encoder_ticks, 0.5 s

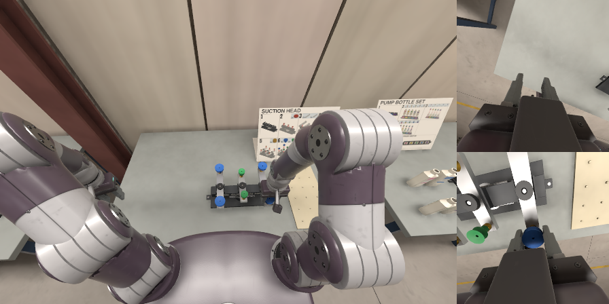R joints -1 -3 38 128 0 17 1, 284 -183 135, 0 0 -100, 0 -100 0, 41. L joints 43 14 15 116 0 35 -26, 297 413 189, -1 0 -100, 30 -96 0, 40. Torso joints 766. Base. Camera 17 -4 786, 63 -3 -78, -5 -100 0
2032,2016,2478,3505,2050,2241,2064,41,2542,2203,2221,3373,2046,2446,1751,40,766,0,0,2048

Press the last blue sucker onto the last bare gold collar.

2034,2016,2477,3505,2050,2243,2063,56,2542,2203,2221,3373,2046,2446,1751,40,766,0,0,2048
